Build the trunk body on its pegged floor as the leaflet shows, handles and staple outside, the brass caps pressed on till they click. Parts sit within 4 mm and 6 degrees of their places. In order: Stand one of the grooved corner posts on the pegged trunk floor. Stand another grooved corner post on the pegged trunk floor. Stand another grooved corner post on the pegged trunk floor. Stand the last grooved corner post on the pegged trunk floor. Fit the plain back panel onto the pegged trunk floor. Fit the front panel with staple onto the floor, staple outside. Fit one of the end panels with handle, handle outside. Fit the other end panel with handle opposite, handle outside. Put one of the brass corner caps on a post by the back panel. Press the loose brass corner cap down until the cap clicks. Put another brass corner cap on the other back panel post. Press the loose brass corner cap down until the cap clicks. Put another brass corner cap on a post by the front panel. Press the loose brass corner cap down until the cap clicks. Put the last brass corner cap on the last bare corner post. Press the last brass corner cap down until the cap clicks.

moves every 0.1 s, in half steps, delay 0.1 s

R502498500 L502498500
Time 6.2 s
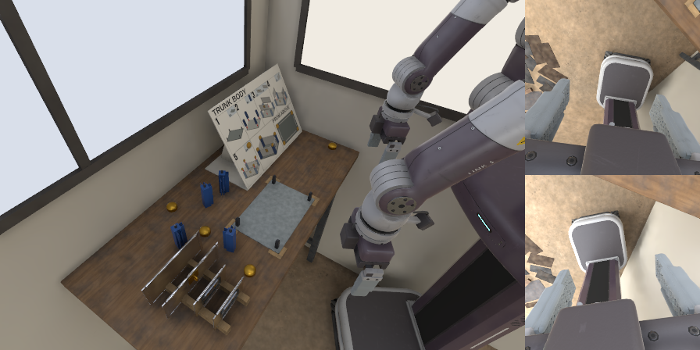C544 R585628403500600500503500600094e626513407 L554634325500600500502500600094e600523320

B503501497
B511504489
B522509477
B532513466
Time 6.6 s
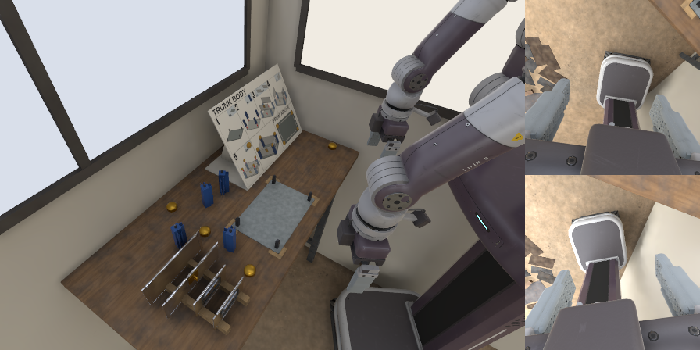C544 R584627404500600500505500600094e624513407 L552633326500600500504500600094e597523320

R491502496 B542516456
B550519448
B557521441
B561522438
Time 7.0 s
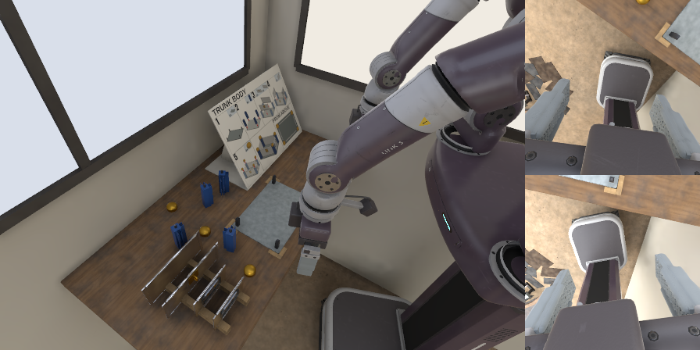C544 R570627407500600500519500598094e613513405 L528633335500600500518500598094e576523323

B562522436
B563522435
B560521437
B556520441
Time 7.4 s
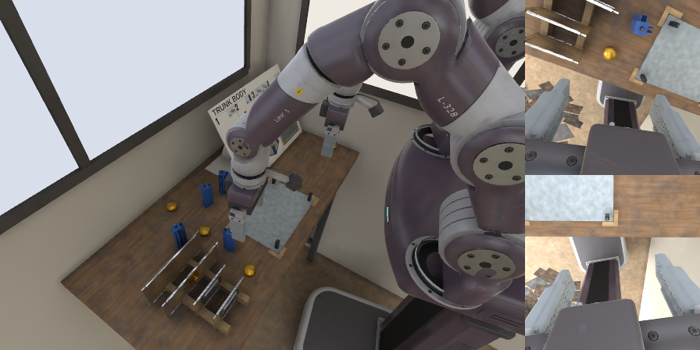C544 R553628417500600500537500593094e595513406 L497634354501600500536500593094e543523332

B551519447
B543516456
B533512466
B522509476
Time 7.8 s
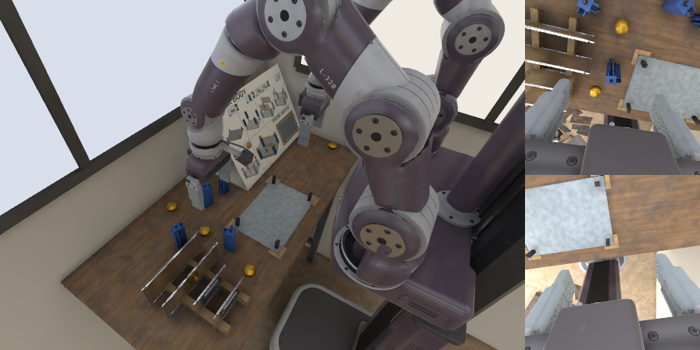C544 R541628426500600500550500586094e581513410 L477634372501600500550500587094e517523345

B512505487
hold
hold
hold
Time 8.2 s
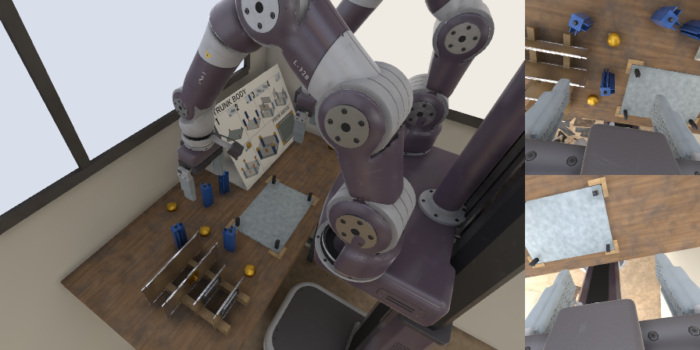C544 R539627428500600500553500585094e577513411 L474633377501600500553500585094e511523349

hold
hold
hold
hold
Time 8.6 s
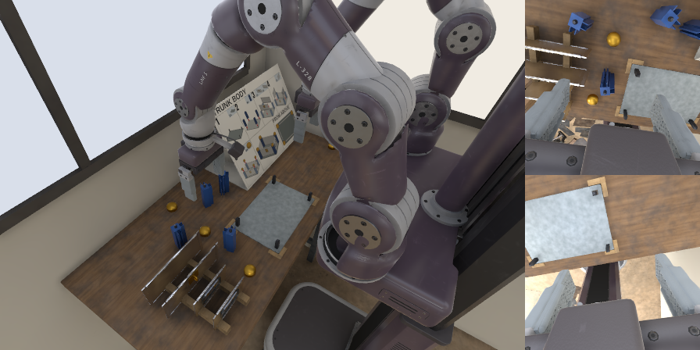C544 R539628429500600500553500585094e577513411 L473634377501600500553500585094e510523349

hold
L491512494500504500464
L478528489500510500500
L462546484500516500500
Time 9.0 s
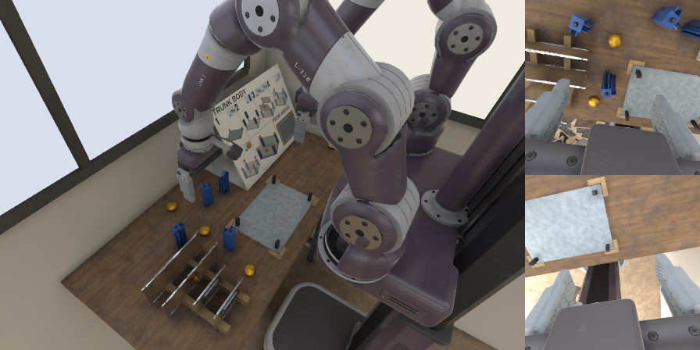C544 R540627428500600500553500585094e577513411 L472635376501600500554500584079e509524349

L451556480500518502500
L448562477500520502500
L446564477502522502500
L451560478502520502500
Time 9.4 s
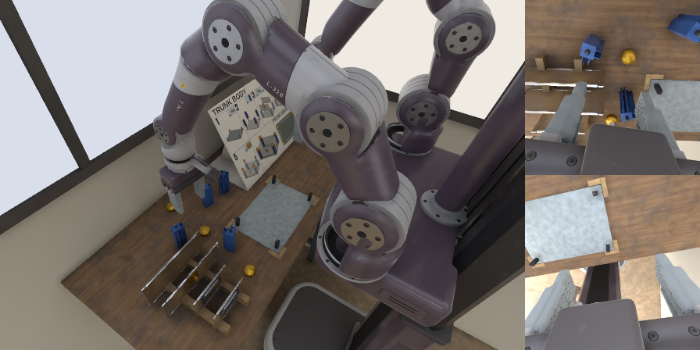C544 R539628429500600500553500585094e577513411 L462648372501600500566500575058e499533351

L459556479500518502500
L472546486500512502500
L485534493500506502500
L494518499
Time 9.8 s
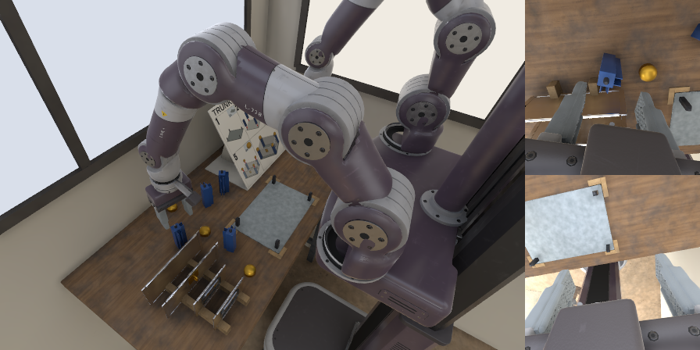C544 R539628428500600500553500585094e577513411 L454660368501600500573499568058e490544350

L500504500
hold
hold
hold
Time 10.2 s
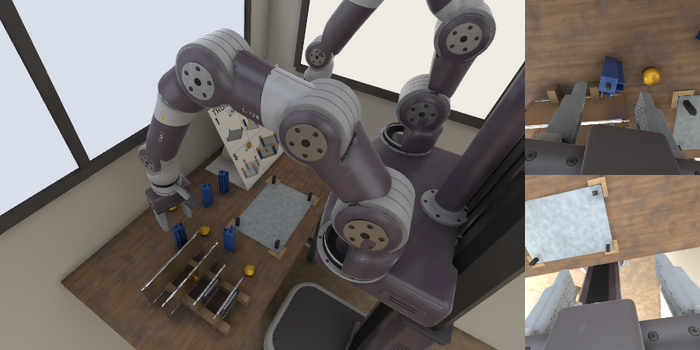C544 R539628428500600500553500585094e577513411 L453661368500600500574500567058e489546351

hold
L502498498
L504496499
hold
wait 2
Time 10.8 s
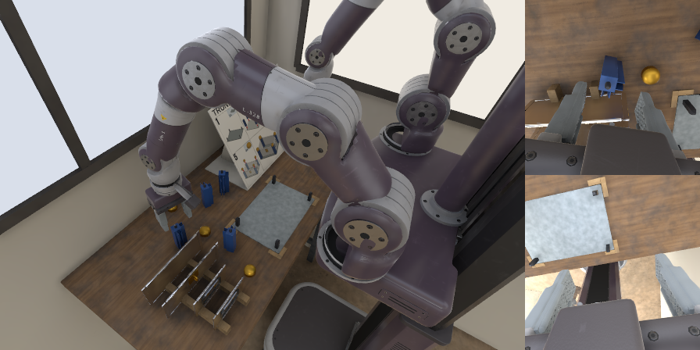C544 R539628428500600500553500585094e577513411 L453661368500600500574500567058e489546350

R512512513500500500464 L500514500502502500500
R525528526 L498530500
R537542540 L498540502500502502500
R545552550 L500540502
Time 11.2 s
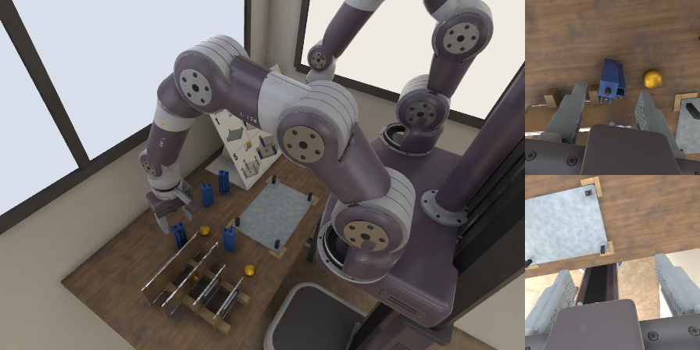C544 R543632432500600500553500585094e575514413 L453665368500600500575500567058e488548351

R551558558 L502536500
R553560558 L502526498500500500460
R553560558 L502514498500500500460
R553560558 L502500500502500500463
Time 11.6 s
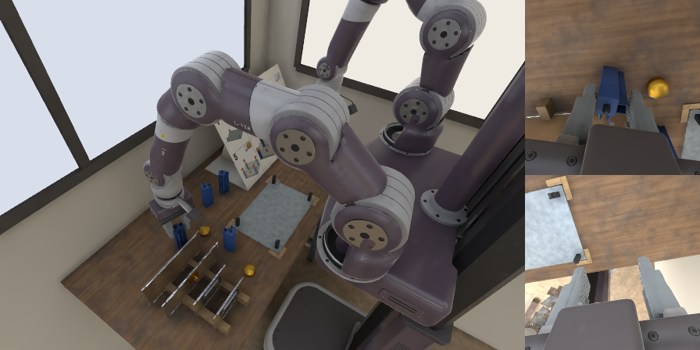C544 R552643443500600499553501585058e572520425 L453672369500600500575500566037e485554352

R553560558 L502480500
R553560560 L506456501
R553560560 L524442513500494500500
R555560558 L547444528500488500500
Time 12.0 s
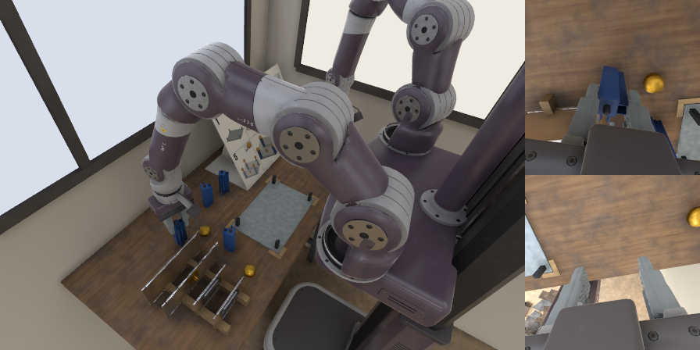C544 R564658457500600499553501585058e572531441 L454667369500600501575500567031e487551352

R555560560502498500500 L569462541500484500500
R553560560 L586480546500482500500
R551558558 L595488544500482498500
R546552552 L596490538500480498500
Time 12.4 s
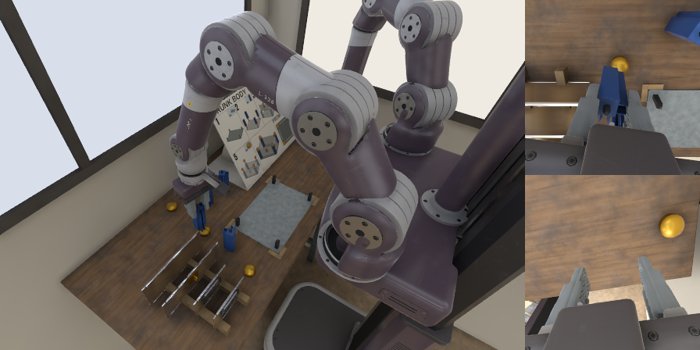C544 R576671469500600499552501585058e578543456 L469660378499600500566501575031e496542356

R537538540 L593492534500480498500
R525524526 L587496532500482498500
R512512513 L566500526502486498500
L545502518502490498500
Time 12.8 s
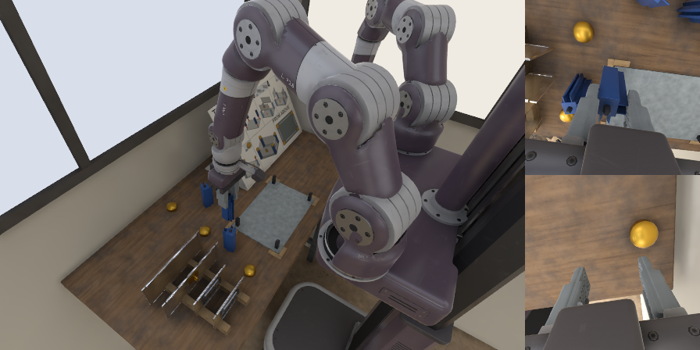C544 R582679476500600499552501585058e585552463 L486659385499600500556501583031e507538363

L523502509
hold
hold
hold
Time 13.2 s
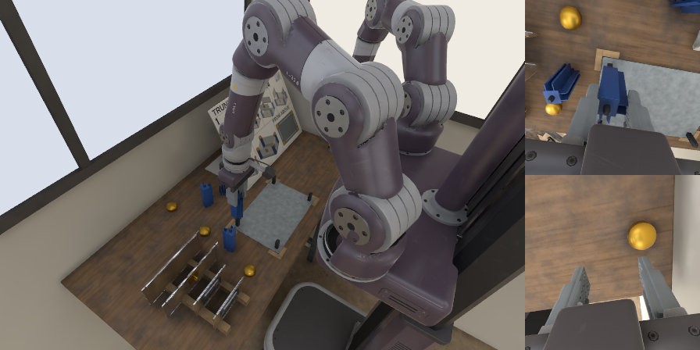C544 R582680477500600500552500585058e585553464 L492659388500600500553500585031e510537366

hold
hold
R503496496
hold
R501496496
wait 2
